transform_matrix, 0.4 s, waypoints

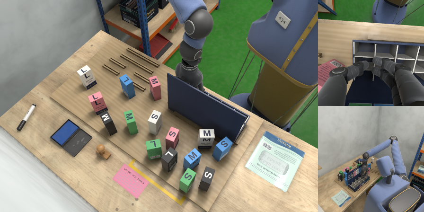R 590 -108 995, 0 1 -100, -28 96 1, 8, tips 0 -17 176, 15 14 176, -15 13 176. Base. Camera 1016 327 1916, -28 -43 -86, -80 60 -5
matrix: -0.961 -0.277 0.001 0.590 -0.277 0.961 0.010 -0.108 -0.003 0.010 -1.000 0.995; gripper: 0.008; thumb: 0.000 -0.017 0.176; index: 0.015 0.014 0.176; middle: -0.015 0.013 0.176
base: 0.000 0.000 0.000

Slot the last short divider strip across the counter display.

matrix: -0.961 -0.275 0.000 0.591 -0.275 0.961 -0.001 -0.109 0.000 -0.001 -1.000 1.016; gripper: 0.016; index: 0.015 0.020 0.181; middle: -0.015 0.021 0.180
base: 0.000 0.000 -0.001
